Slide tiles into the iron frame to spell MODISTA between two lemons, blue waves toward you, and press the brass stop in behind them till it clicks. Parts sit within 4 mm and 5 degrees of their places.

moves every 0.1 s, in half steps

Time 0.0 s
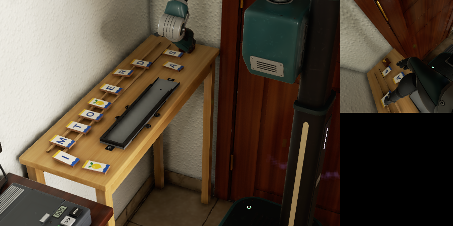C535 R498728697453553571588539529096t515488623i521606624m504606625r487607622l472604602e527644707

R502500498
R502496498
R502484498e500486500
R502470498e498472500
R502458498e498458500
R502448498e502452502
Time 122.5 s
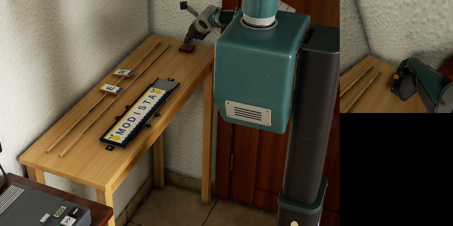C535 R511756743452586513527500596003t518534606i520558608m506544567r491540559l479540554e571686646

R481494412
R475498397502500500500e555480497
R472498391m500501498r499501499l500501499
R470500390
R470500390
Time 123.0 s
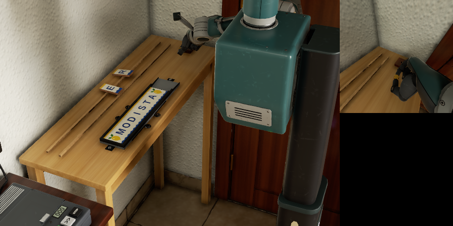C535 R505755719452586515527498596003t518534606i518558608m506545563r490541557l478541552e585681644

R472502389r500501499l500501499
R472502389500500498500
R470500392e506514491
R470500392e502520489
R470500392500498500500e500526488
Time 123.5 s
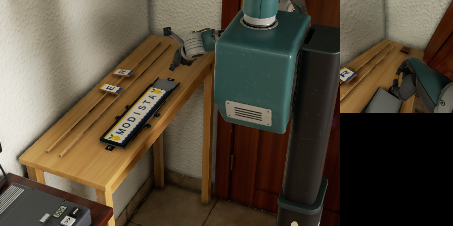C535 R497755691453587516527498596003t518534606i518558608m506545563r490542556l478542551e588684642

R474502401e497534484
R478500419502500500500e493532487
R484500440
R488500460
R493498475
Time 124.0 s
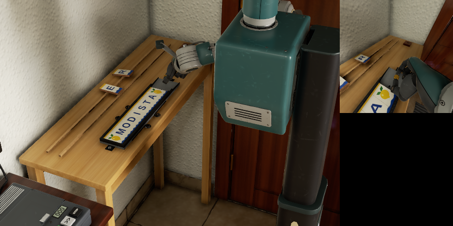C535 R492756673453587516527497596003t518534606i518558608m506545563r490542556l478542551e587691639

hold
R501498494
hold
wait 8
R500500500
R500502502
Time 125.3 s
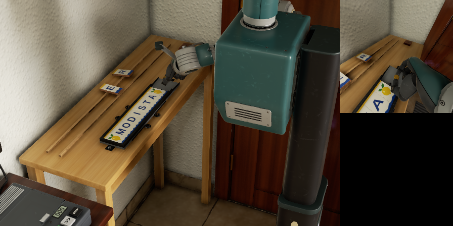C535 R491756671453587516527497596003t518534606i518558608m506545563r490542556l478542551e586692638

hold
hold
hold
R491502496
R483508495
R481512496
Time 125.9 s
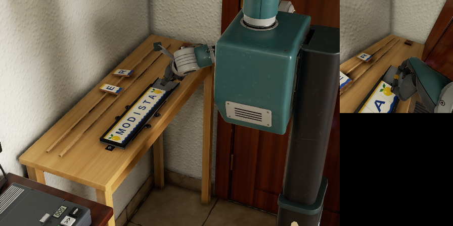C535 R490757671453587516527497596003t518534606i518558608m506545563r490542556l478542551e585694638

R485512497
R493512497
R497508496
R502504498
hold
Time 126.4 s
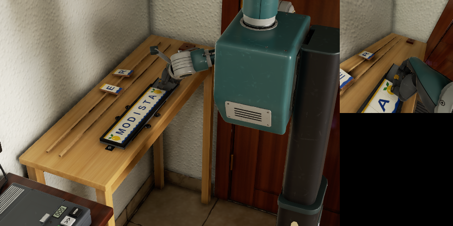C535 R487760671453587516527497596003t518534606i518558608m506545563r490542556l478542551e583697636

hold
hold
R500502498t500510495i502488493r500501500
R500504498t501512494i503486492
R499506496t501513494i503485492
R501508496
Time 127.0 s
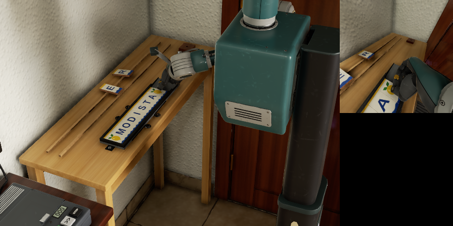C535 R487761671453587516527497596003t517534606i518558608m506545563r490543556l478542551e583698636

R501512496i503486492
R502516498
R502516498
hold
hold
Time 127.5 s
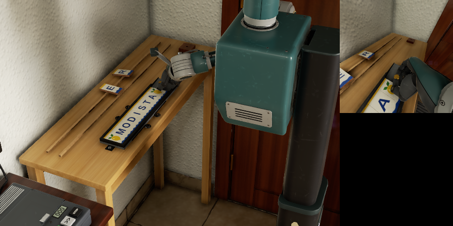C535 R487761671452586517527497596003t518534605i519557607m506545563r490543556l478542551e583699635

R502508498
R502502498
R502500500
R502498502
R500500500
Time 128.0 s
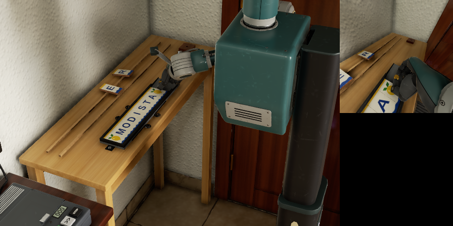C535 R487761672453587516527497596003t518534606i518558608m506545563r490543556l478542551e583698636

R498500498
R497500495
R496500493
R500500492
R504500491
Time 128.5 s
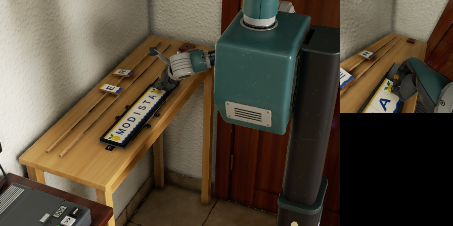C535 R487761671453587516527497596003t517534606i518558608m506545563r490543556l478542551e582699636

R507500495
R507500496
R506500499
R504500501
R501500504
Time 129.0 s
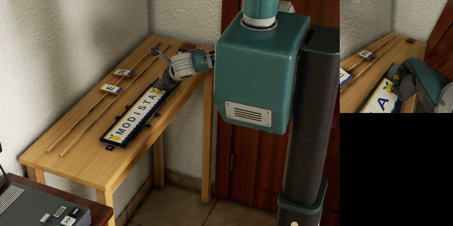C535 R488761671453587516527497596003t517534606i518558608m506545563r490543556l478542551e583698636

R499500504
R498500500
R499502496
R499504496e496498503
R499508496
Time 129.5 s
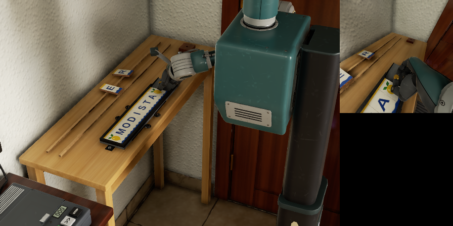C535 R487761671453587516527497596003t518534606i518558608m506545563r490543556l478542551e583698636

R500512498
R502514498
hold
hold
hold
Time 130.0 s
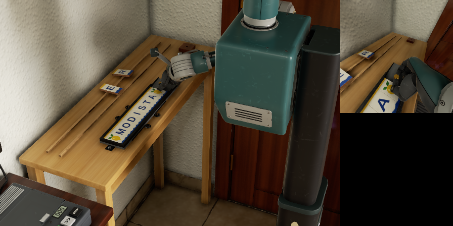C535 R487762671453586516527497596002t518534605i518558608m506545563r490543556l478542551e582698636

R501512496
R501516496
R501518496
R501520496
R500520498
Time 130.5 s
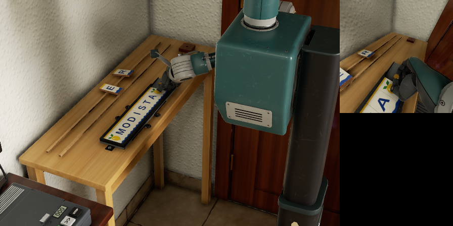C535 R487763671452586517527497596002t519534605i519558607m506545563r490543556l478542551e582699635

R502520498
hold
hold
hold
R501504496
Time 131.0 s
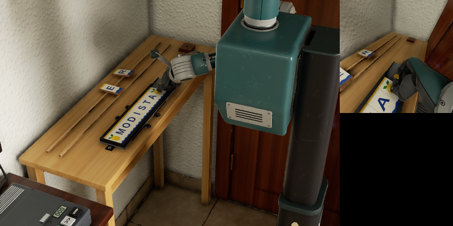C535 R487763671452586517527496596002t519534605i519558607m506545563r490543556l478542551e582699635

R503492493
R501490494
R499490496t501513493
R499490496t501510495i502490494r500501499
R499492496t501508496i502491495
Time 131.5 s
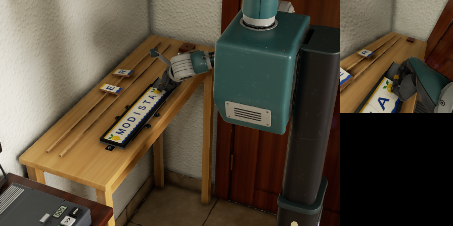C535 R487762671453587516527497596003t518534606i518558608m506545563r490543556l478542551e583698636

R501498496t501509495i502489494
R501502496t501511494i502488493
Rt502513493i503487492
Rt501514492i503486491
Ri503486492
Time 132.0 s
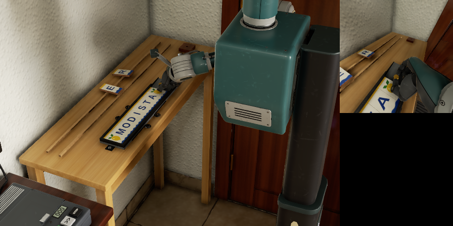C535 R487762671453587516527497596003t518534606i519558608m506545563r490544556l478542551e583699635

hold
Rt501510495i502489495
Rt501504498i501496498
Rt500499500i500501500
Rt500498500
Rt500498500i500501500
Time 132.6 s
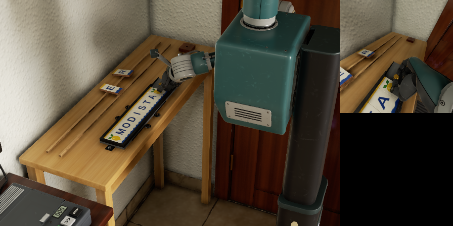C535 R487762670453587516527497596006t518532606i519560608m506545563r490544556l478542551e583699635

Rt500497500i500501500
Rt499494501i499506499m500500502r500499501l500499501
Rt499490500i498513499m500499506r500497503l501498504
Rt499494500i498511500m500500506r500498506l500499503
Ri499505500m500500506r500499504l501498505
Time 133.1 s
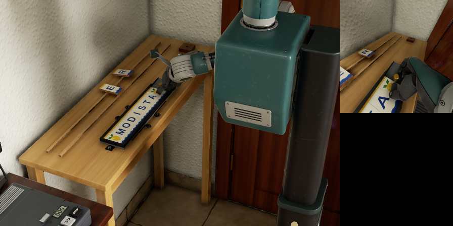C535 R487762670453587516527497596021t517522607i517572608m506544569r490541560l478541554e583699635

Rm500500505l500500503
R502486498i500499500m500499504r500499505l500500503
R501470496l500500502
R500452482499498504500m500500501r500499503e513472514
R503444463496498509500r500500501l500500501e519466515
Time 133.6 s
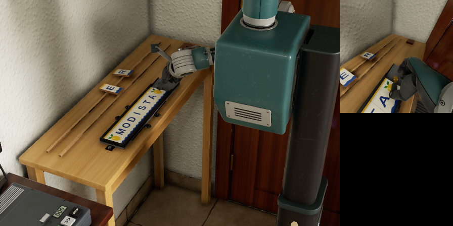C535 R487757669452586516527498596020t517523607i517572608m506543574r490540565l478540558e584696637

R505442442494498513500l500500501e525468511
R504446426493498516500e525476505
R504448416491498516500l501499501e522484500
R504448416491498518500e520488496
R504452418493498518500e518492496
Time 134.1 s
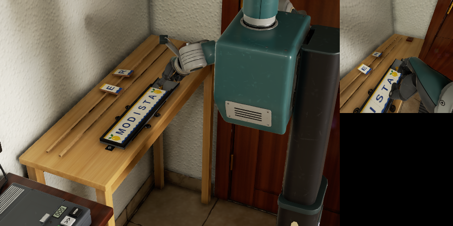C535 R488742649439579509525508597020t517523607i517571608m506544574r490540566l479539560e590691638

R503454424493498516500e513496495
R502462438494498511500e509500496
R501474455496500509500e505502497
R499486474e502500500
Re502498500
